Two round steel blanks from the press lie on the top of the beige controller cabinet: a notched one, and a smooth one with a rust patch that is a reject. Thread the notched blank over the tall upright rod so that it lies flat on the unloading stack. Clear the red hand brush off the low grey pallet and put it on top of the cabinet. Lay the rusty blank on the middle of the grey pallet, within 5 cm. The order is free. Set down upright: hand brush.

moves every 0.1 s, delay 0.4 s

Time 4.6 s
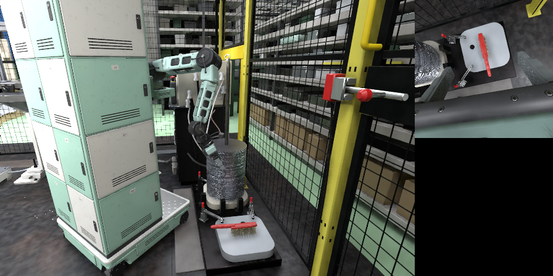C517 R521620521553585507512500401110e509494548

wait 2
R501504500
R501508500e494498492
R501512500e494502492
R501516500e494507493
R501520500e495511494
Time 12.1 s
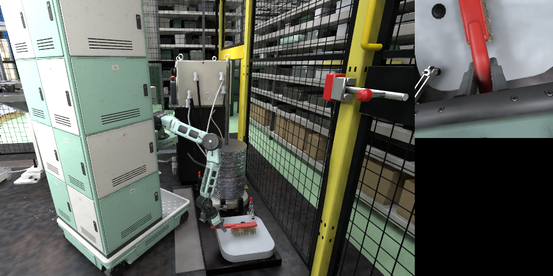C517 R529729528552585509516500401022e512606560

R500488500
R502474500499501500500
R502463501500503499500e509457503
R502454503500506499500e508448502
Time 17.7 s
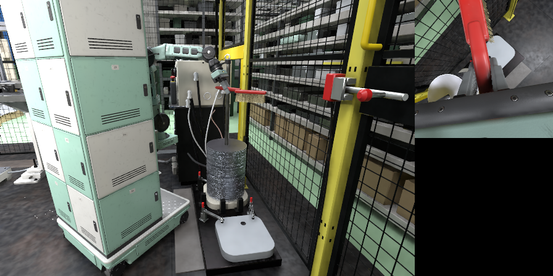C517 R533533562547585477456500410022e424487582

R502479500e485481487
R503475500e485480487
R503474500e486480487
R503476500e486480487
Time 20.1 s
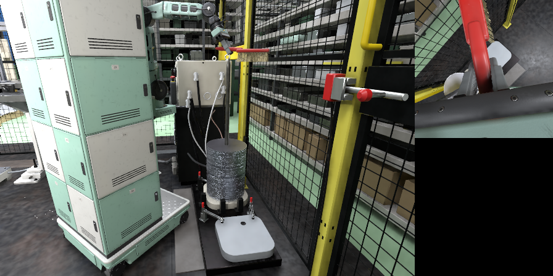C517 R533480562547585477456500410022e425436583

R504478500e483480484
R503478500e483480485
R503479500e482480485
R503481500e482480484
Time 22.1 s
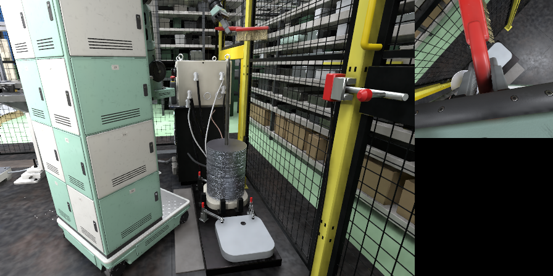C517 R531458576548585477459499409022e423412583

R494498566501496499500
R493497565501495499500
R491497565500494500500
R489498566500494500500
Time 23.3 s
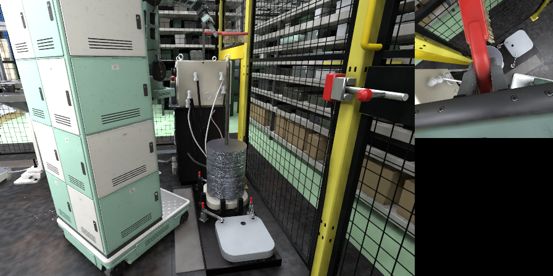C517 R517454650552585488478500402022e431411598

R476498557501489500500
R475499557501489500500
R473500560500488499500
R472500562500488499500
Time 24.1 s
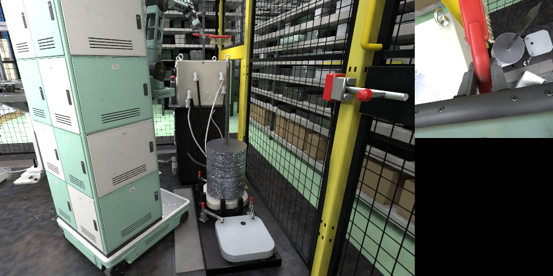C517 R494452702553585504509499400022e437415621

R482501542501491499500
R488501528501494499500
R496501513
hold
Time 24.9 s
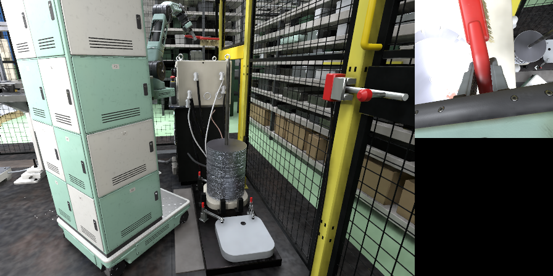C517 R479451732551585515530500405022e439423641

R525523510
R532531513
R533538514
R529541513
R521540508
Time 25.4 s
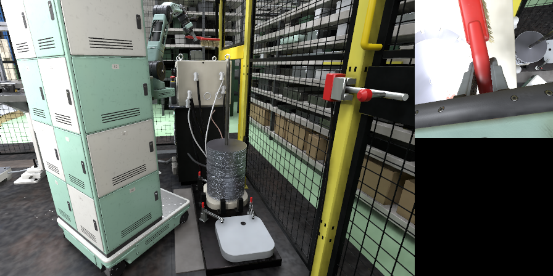C517 R482453734551585516530500405022e441425643

R512535504
R506527501
R503521501
R502514501
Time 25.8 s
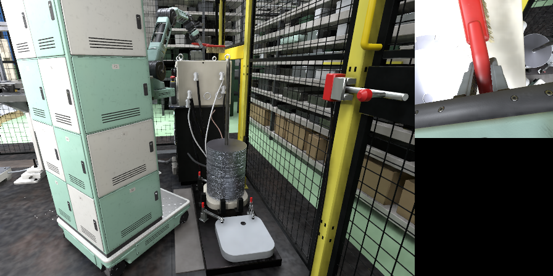C517 R492466739551585515530499405022e445428647

R501510501500500500539
hold
R502503500
hold
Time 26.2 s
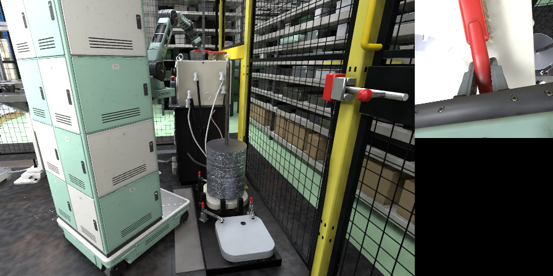C517 R495478740551585516530500405022e446429648

hold
hold
hold
hold
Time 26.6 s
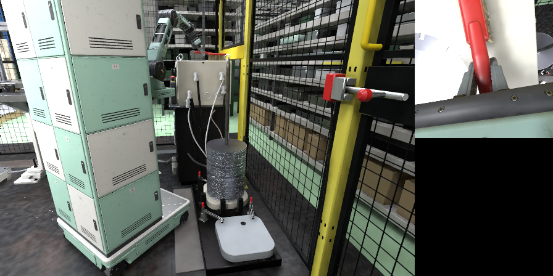C517 R495479740551585516530500405022e446429648

hold
hold
R501502501
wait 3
R500497500
R497489499
R493477498
R490467497
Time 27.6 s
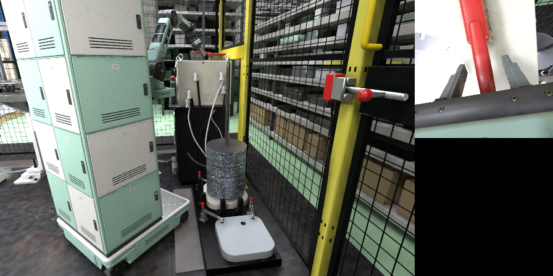C517 R495479740551585516530500405061e446429648

R488463497500499501500
R485463500500497500500
R479473509501493499500
R472483519501488498460
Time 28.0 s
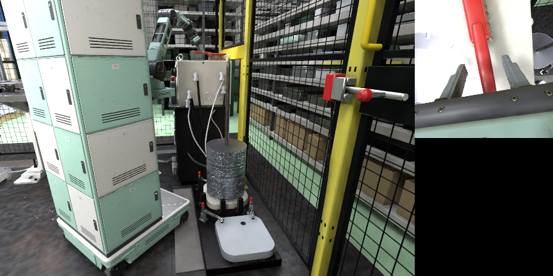C517 R492473739551585516530500405061e445428647

R466494528501483498460
R462500535502479498460
R459503537502478497500
R458503538503477497500
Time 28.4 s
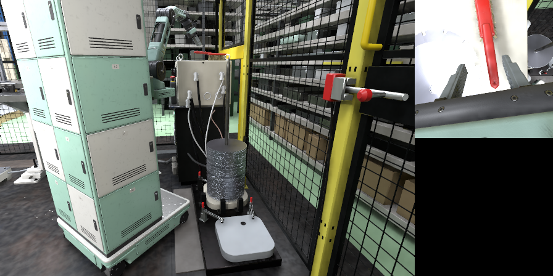C517 R483458742550584521538501408061e442427647

R459504536503478497460
R463504533502479498500
R472504525502484498500
R482503517502489499500
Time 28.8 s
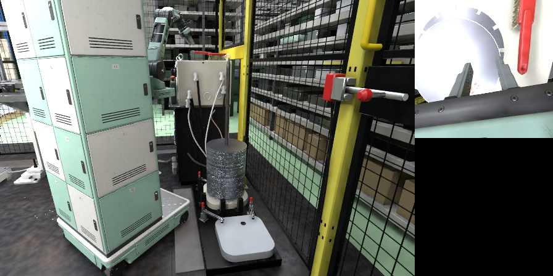C517 R466458756545581537563500423021e438429650

R491503509
R499502503500498500500
R502502500
hold
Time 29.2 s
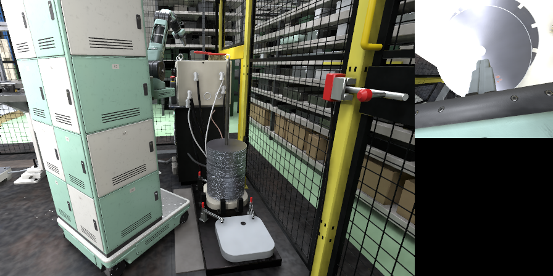C517 R454458766538579548578500438000e437430653

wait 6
R503502499
hold
hold
hold
R505509504
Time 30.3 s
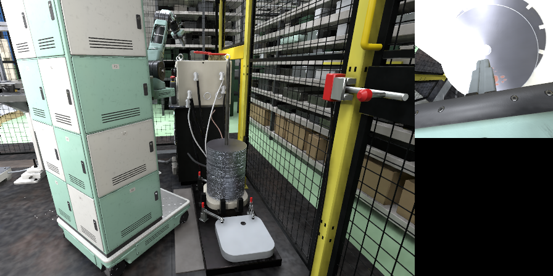C517 R452458767537579549580500440000e436431654

R509517509
R515530517
R519539522
R521546525
R520545524
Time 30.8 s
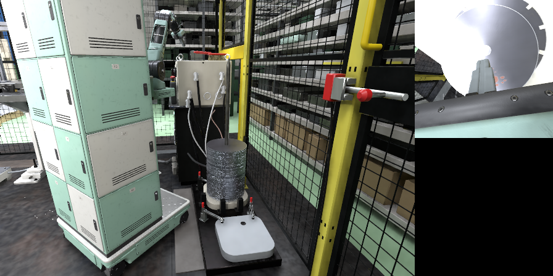C517 R454461769537579549580500440000e437432655

R516538518
R512530511
R506522505
R502517501
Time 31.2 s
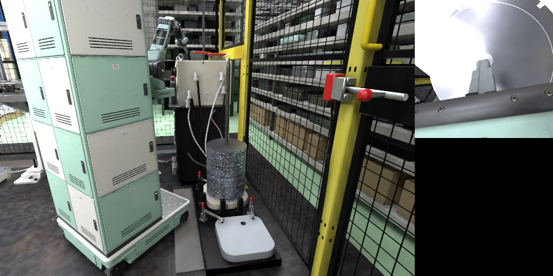C517 R460474777537579549580500440000e439438661

R497511498
R493507496499500501500
R487504494498499502500
R482504492496498503500
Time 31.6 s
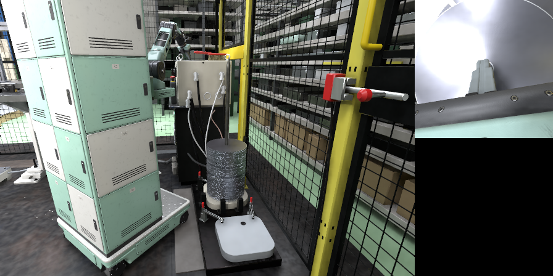C517 R463486781537579549580500440000e442443666

R477503490495497504500
R473504488494496504500e480496499
R474504488496496503500
R475504489497496502500
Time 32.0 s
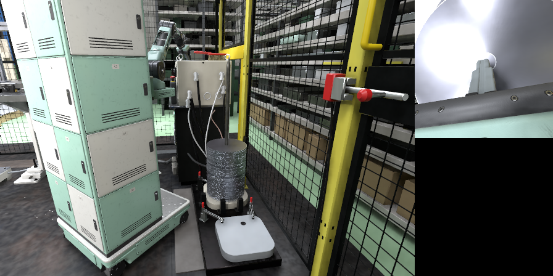C517 R459487779535581548581500441000e440441664

R478503490498496502500
R482501492499497501500
R489500495
R496499497
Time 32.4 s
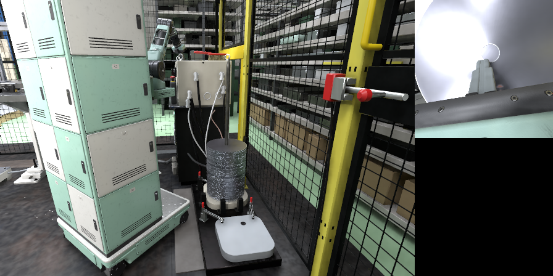C517 R448487774530584545584500445000e437438662

hold
hold
R502501500
hold
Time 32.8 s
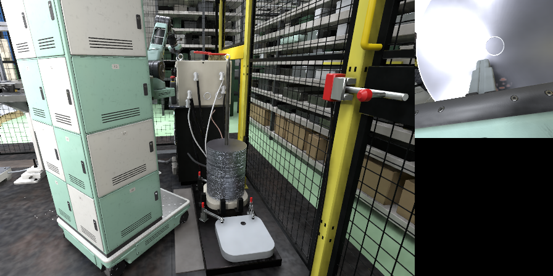C517 R442486772528585545585500448000e435436659

hold
hold
R504499501
R507497502
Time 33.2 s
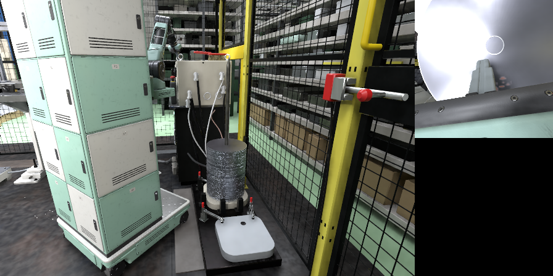C517 R442486772528585545585500448000e435435659

R515494506501501500500
R522495509502502499500
R525500511502502499500
R522506509502502499500
R515511506
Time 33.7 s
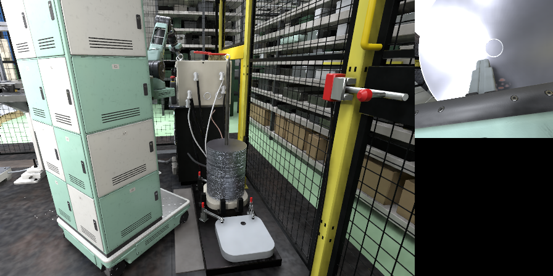C517 R443484772528585545585500447000e435436659

R508512502
R502511499
R498508498
R491506495499500501500
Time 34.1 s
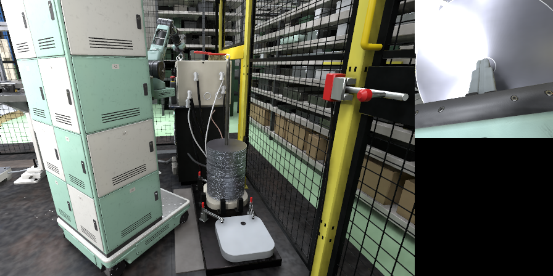C517 R451484776530583547584500445000e438439662

R487503493498499501500
R482503491497498501500
R480503491498497501500
R484501492
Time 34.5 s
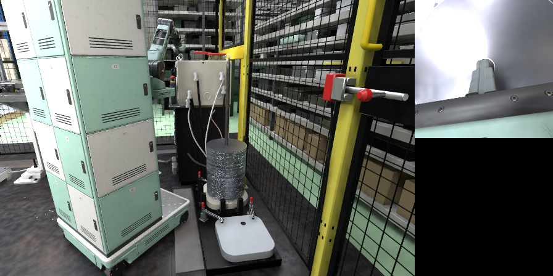C517 R451487776531583547583500445000e438438662

R490499495499498501500
R497498497
R499498499
R502499500
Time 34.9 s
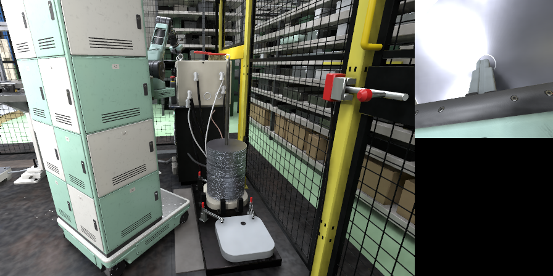C517 R443487773529584546585500447000e435436660

hold
hold
hold
R502497500
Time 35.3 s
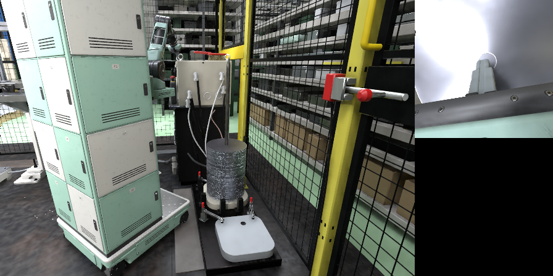C517 R442486772528585545585500448000e435435659

R502492500500500501500
R501486500503500503500
R499484500506499505500
R496486499511499509500
R492492498515499513536
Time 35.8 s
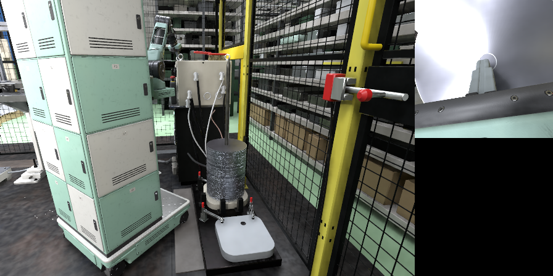C517 R442484772528585545585500448000e435435659

R491496497518501516500
R490497496519501517500
R489496495520502517500
R488496494520504516500
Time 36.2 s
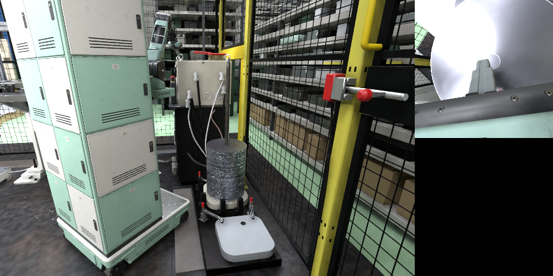C517 R440478772518580557585517450000e438430652

R488496493520505516500
R489496493520506515500
R491496493519506514500
R489495493519507514500
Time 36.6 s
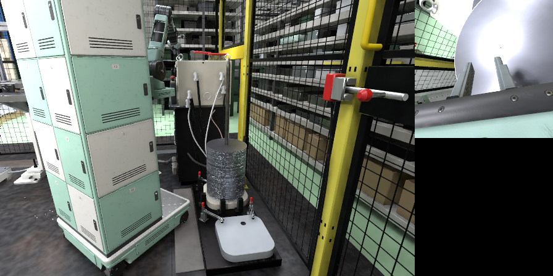C517 R434476770504565576576548456036e439423641

R490495493519508513500e451495493
R489493493519509512500
R491495492519512511500
R489498490519513511500
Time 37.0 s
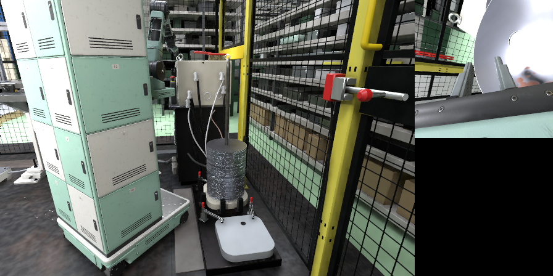C517 R429474767500546589562570464036e436420635

R490500489518515510500
R491502488516517509500
R490503486515520508500
R489504485514521508500
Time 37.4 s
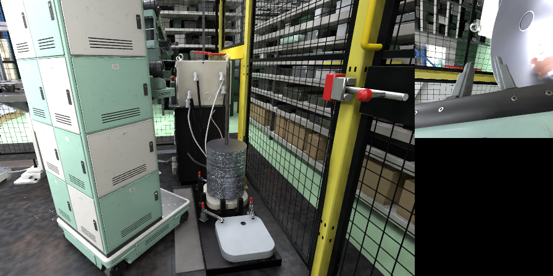C517 R423471764507522597545586478036e422418632

R489505484512522508500
R489505484511522509500
R488505483509523510500
R486506483507523510500
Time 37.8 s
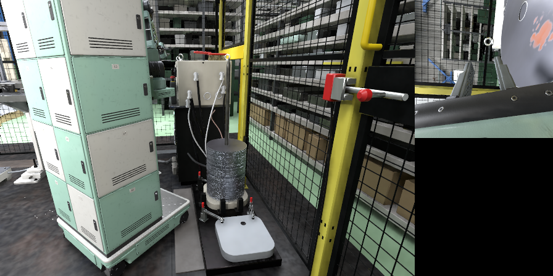C517 R417471757532500595528596490036e408420633

R485508482506522510500
R485509482505521510500
R488508484503518509500
R492507488501513507500
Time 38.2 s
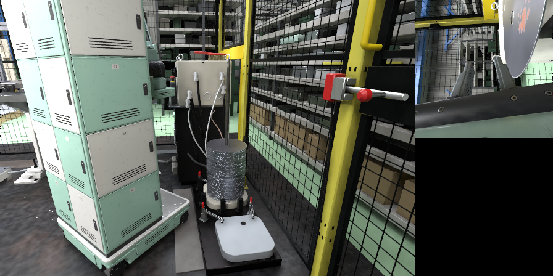C517 R412472750560494580513599497036e397425636

R497505493501507504500
R499503498
hold
hold
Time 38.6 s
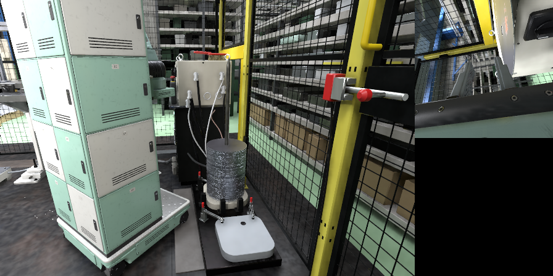C517 R407474744577499564502600500036e392428638

hold
hold
hold
R502501501
R502500501
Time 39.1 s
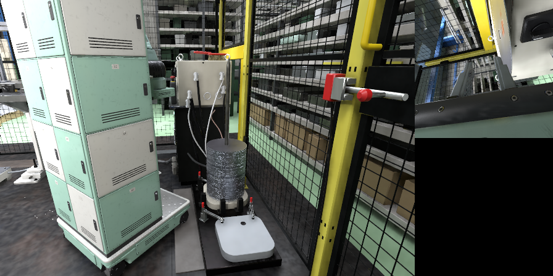C517 R406474743579500561500600500036e390429639

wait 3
R503507501
R504514503500501500500
R507524505
R511530508
R516529511
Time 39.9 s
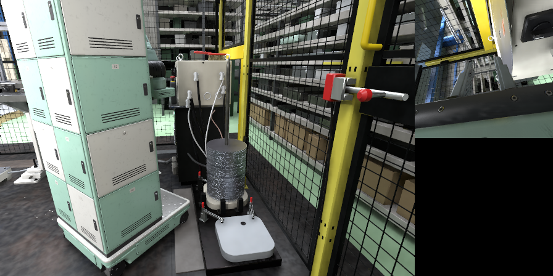C517 R406474743579500561500600500036e390429639

R520524514
R524515517
R527508518
R528504519
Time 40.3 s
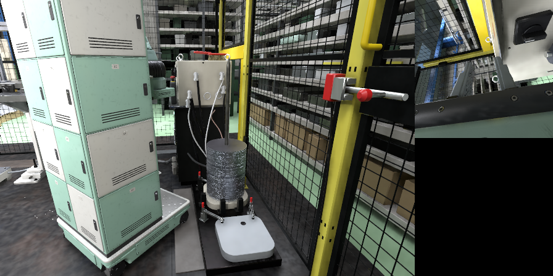C517 R409483745580500561500600500036e388434645

R527503519
R527502519
R525501517
R520501513
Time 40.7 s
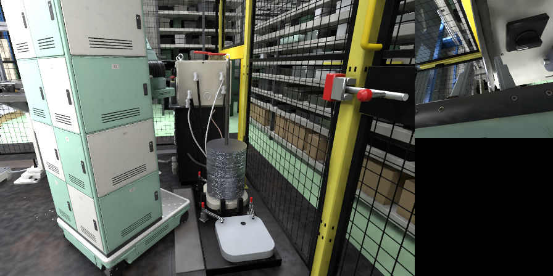C517 R418488752580500560500600500036e390437651

R514501509
hold
hold
R502502500
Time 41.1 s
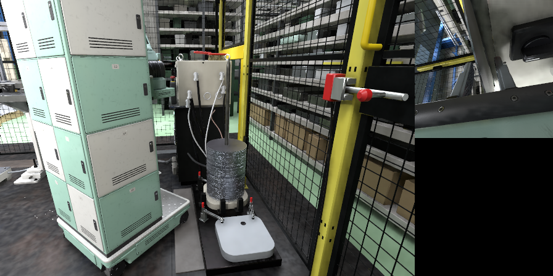C517 R427488759580500560500600500036e393439655

R502502500500500500464
hold
hold
hold
hold
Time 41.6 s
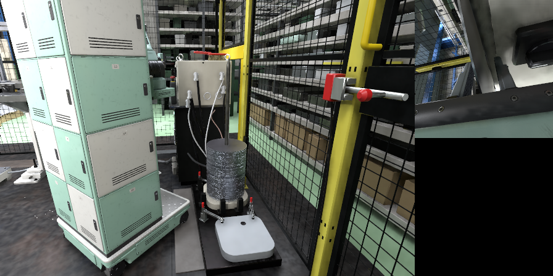C517 R429488761580500560500600500036e394439656

hold
hold
hold
hold
hold
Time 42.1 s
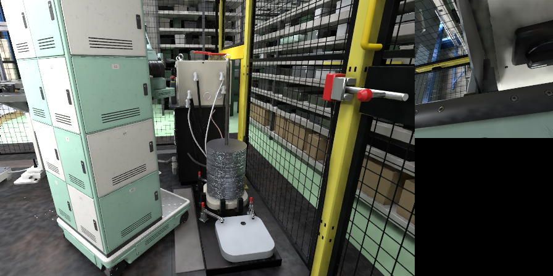C517 R429488761580500560500600500002e394439656

R502498501
R502493501
R502482500
R503471498
R505458494502501498500e497490486
R508450488504504496500
R510448479504506496500
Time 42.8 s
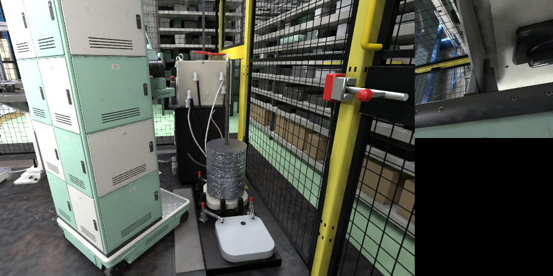C517 R429487761580502560499600499002e394439655

R515450471503507495500
R520456464502509496500
R527462459503511497500
R532471455503512497500
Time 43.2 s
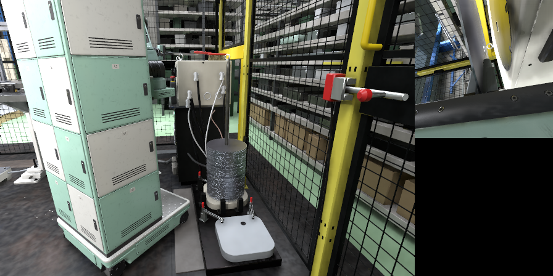C517 R431469756582503556498600499002e399430646

R535479453502512497500
R537487451501512496500
R538493450501512496500
R539497450501512497500
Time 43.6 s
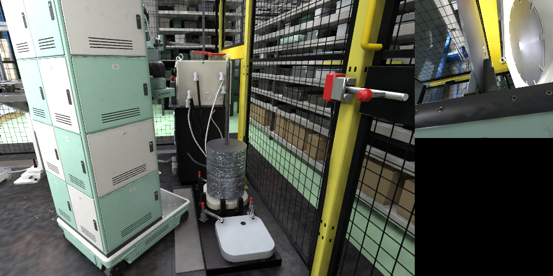C517 R440454740590502544498600500002e405422635

R540500450501513497500
R540502450501512496500
R540504449501512496500
R539504449501512496500
